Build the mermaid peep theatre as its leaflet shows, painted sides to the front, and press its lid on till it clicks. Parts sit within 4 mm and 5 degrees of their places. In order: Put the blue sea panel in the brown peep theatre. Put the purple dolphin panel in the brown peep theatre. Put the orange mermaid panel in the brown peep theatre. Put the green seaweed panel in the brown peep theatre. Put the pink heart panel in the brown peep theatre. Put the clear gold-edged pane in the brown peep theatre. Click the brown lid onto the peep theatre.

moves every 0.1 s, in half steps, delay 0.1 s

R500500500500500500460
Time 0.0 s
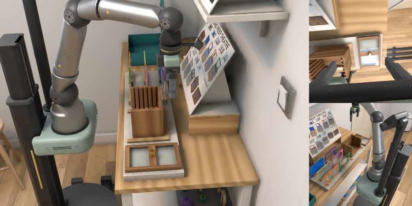C533 R505651503500600500505500400110e426598548

R499504517500494500460
R496510545500486500460
R496514574500478500460
R495518594500470500477
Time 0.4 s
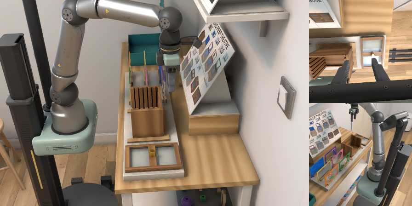C533 R504652510500600500512500401034e424597550

R496520606500468500500
R495520609500468500500
R494522607500466500500
R494522607500466500500
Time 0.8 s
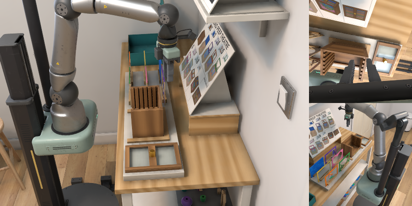C533 R503657533500600500536500407026e417594557

R495520609500466500500
R497520608501468502500
R494520607501468502500
R494522607502466499500
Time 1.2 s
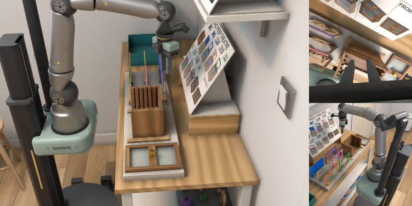C533 R501661557500600500559500419026e412593562

R494522607502466499500
R496522606500468500500
R496522606500468500500
R494522607500466500500
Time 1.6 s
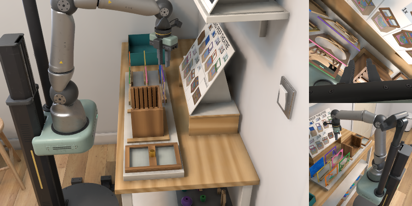C533 R500666581500600499578500437026e412593565

R494522607501466502500
R495520609503468501500
R496520606502468499500
R496522606500466500500
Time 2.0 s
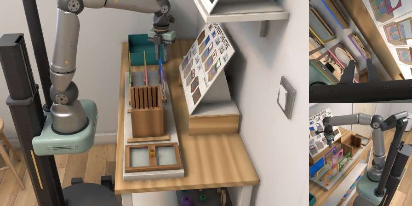C533 R498671605500600500591500459026e417594568

R495522609500466500500
R495522609502468499500
R495526601502466499500
R495534594500466500500
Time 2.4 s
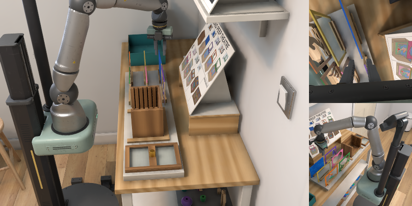C533 R497676629500600500599500484026e426597573

R496540570500470500500
R498546537502474499500
R500534514502482499500
R501514504
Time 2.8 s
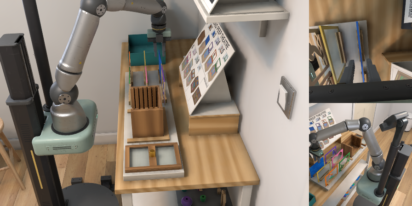C533 R496685641500600500600500506026e435601579

hold
R501500497
hold
hold
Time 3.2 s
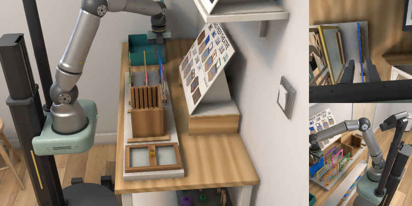C533 R496686642500600500600500507026e435602579

R503512491
R507524486500502500500
R507532488
R501532497
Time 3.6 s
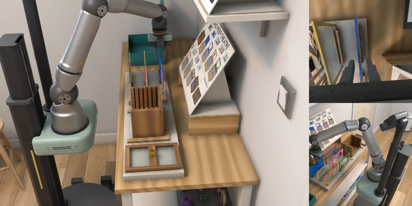C533 R497690640500600500600500506026e436602579

R500520500
hold
R500500500
R498500501500500500474
hold
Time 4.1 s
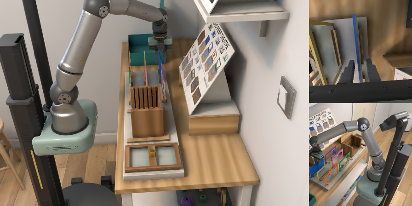C533 R497693639500600500600500506026e437603579

hold
hold
hold
hold
R503474501
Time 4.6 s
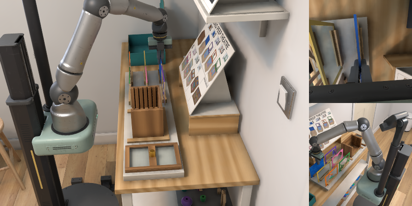C533 R497693639500600500600500506003e437603579

R503444501
R502418499
R500404500
R500398500
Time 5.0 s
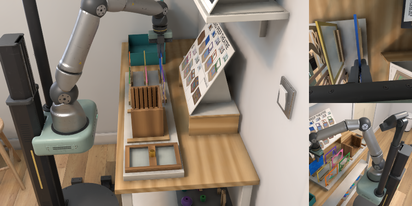C533 R497682639500600500600500506003e434601578

R501398497
R499402491
R498412482
R498442453
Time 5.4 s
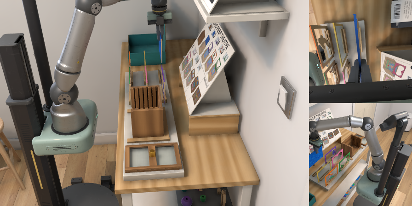C533 R497660639500600500600500507003e430599577

R497474423
R495494405
R493502399
R494506396
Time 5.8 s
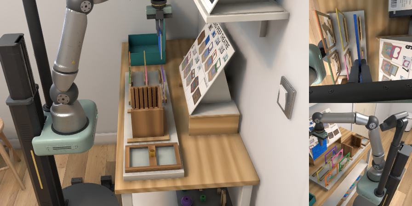C533 R496652624500600500600500507003e422596572

R496506395
R495506398
R495506398500498500500
R494508396
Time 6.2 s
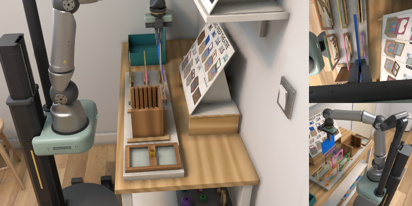C533 R496653601500600500600500507003e411593567

R494506396
R495506398498500501500
R495506398
R494506396
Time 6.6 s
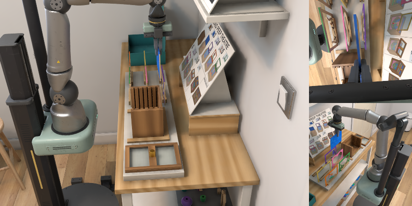C533 R494655578500600500600500508003e405592565

R494506396
R495508398
R496508402
R495504420500498500500
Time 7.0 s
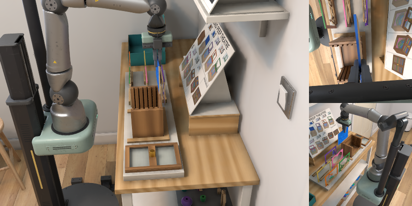C533 R494656555500600500600500508003e404592564

R496502440
R498502468
hold
R500500500
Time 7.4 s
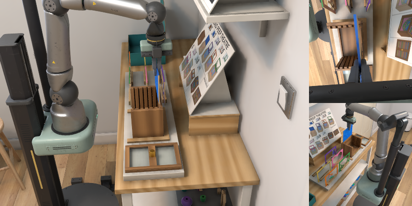C533 R493657541500600501600500509003e405592562

hold
R499500498
R491504494500504500500
R483508489500506500500
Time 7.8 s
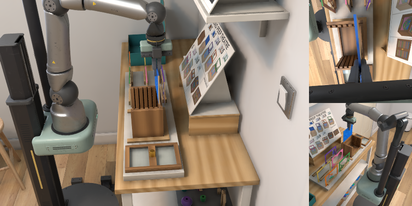C533 R493657541500600500600500508003e405592562

R485510491
R492512496
R499510498
hold
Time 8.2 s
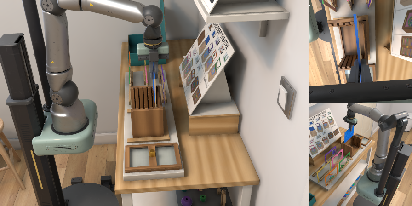C533 R490660539500600500600500506003e403592562

hold
R500502500500500500510
R500500500500500500506
hold
hold
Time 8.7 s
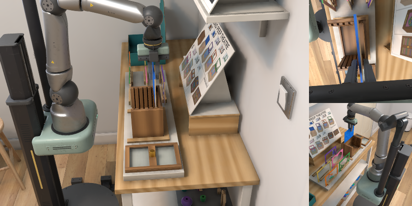C533 R490660539500600500600500506013e403592562

hold
R500488500
R500476500
R500472500
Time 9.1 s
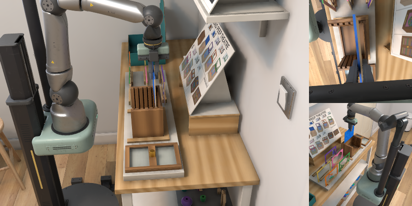C533 R490659539500600500600500506008e403592562

R500474500
R500484500
hold
hold
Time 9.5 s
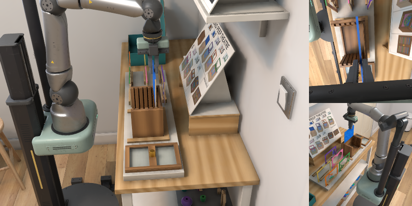C533 R490654539500600500600500506008e403592562

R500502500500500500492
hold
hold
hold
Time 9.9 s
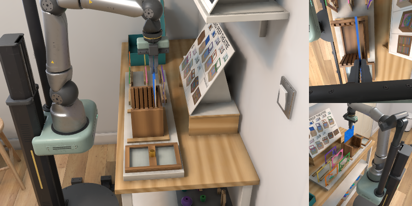C533 R490654539500600500600500506003e403592562

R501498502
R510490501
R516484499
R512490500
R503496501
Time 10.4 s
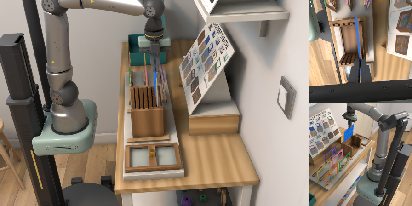C533 R492652539500600500600500506004e404592562

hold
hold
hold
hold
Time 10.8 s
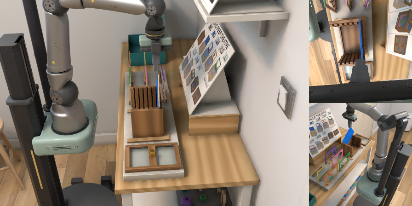C533 R492652539500600500600500506000e405592562

hold
R501504504493500500526
R501508509484500501500
R500510512478500500500
R502512513474500500500
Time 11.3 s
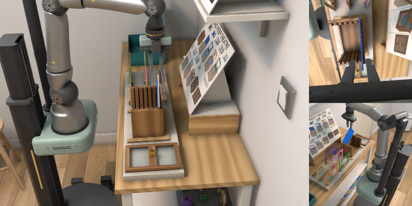C533 R492652540500600494600500506026e404592562

R502512513473500499500
R503512515473500499500
R502510513474502500500
R501512516474502500500
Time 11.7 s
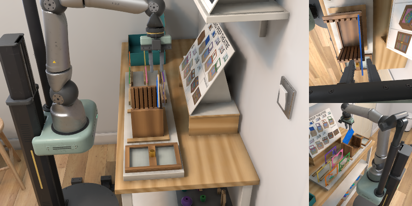C533 R493655543501597474600501506026e402592564

R501512516474500500500
R500510514474500500500
R502510513474502500500
R502510513474502500500
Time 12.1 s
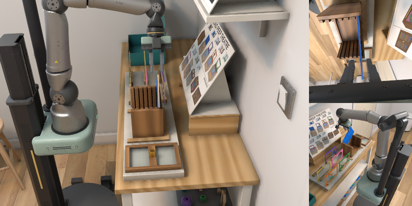C533 R493657546500590456600502505026e403592565

R503508512477500501500
R501506509481500500500
R499504506
R499502503497500499500
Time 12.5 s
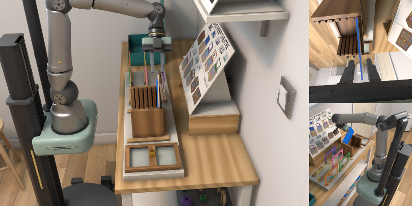C533 R493659549500580440600503503026e407592566

hold
hold
R500508493
R500518486
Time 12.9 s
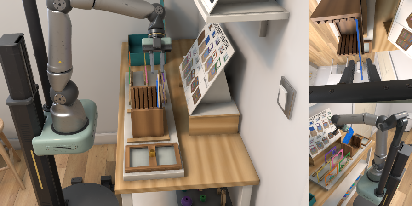C533 R493659549500579439600502503026e407592566

R501522483
R499518484
R499510491
hold
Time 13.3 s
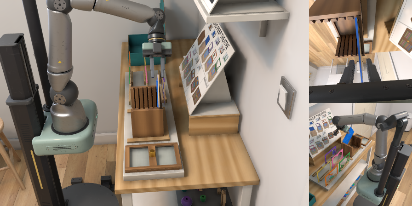C533 R493664546500580439600502503026e408592565

R500500500
R500500500500500500474
hold
hold
hold
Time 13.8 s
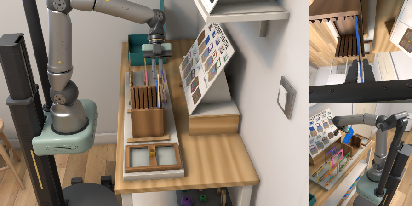C533 R493664546500580439600502503003e408592565

hold
hold
R499484498503500501500
R498470497507500500500
R498470494516500499500
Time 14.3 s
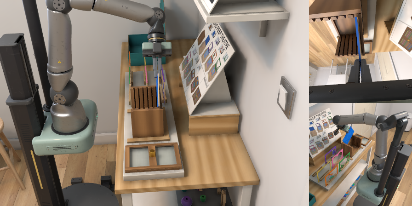C533 R493662545500581441600503503003e407592565

R500478493523500499500
R499482491526500500500
R498482489529500500500
R501482490529498500500
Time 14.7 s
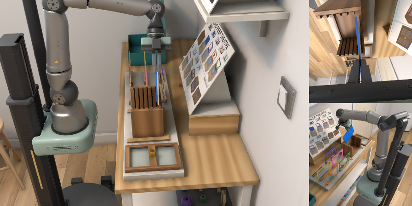C533 R493657544500590456600502504003e403592565

R501478490529498500500
R499472491529500500500
R498468489528500498500
R498480489526498500500
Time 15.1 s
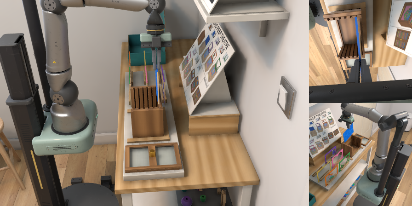C533 R493651542500597477600501505003e403592564

R499496491527498501500
R500508493524500501500
R500510493519500500500
R499506496512500500500
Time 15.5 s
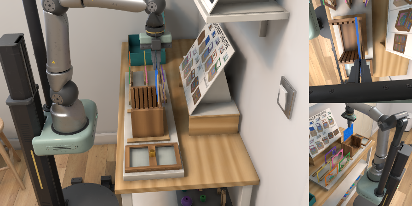C533 R493650540500600496600500506003e404592562

hold
hold
hold
R501512502
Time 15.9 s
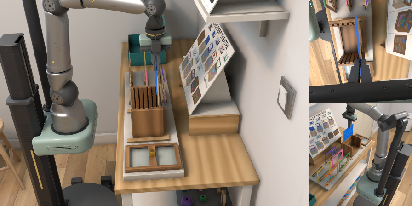C533 R493651539500600500600500506003e405592562

R499526503
R501534502
R500542500
R500562500
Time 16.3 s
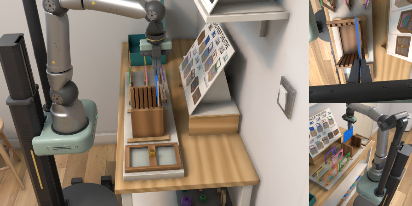C533 R493657539500600500600500506003e405592562

R500580500
R500586500
R500580500
R500560500
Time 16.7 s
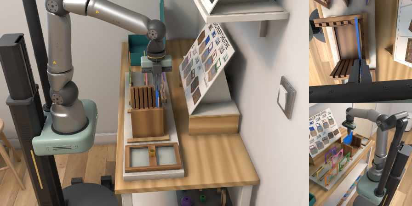C533 R493675539500600500600500506003e407592561

R500540500
R498520501
R498506501500500500510
R500498500500500500507
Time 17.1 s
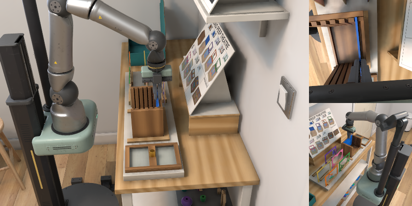C533 R493682539500600500600500506004e410593560

hold
hold
hold
hold
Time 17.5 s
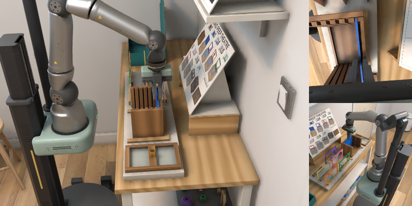C533 R493682539500600500600500506010e410593560

R499478503
R501458509
R504462531
R507478555
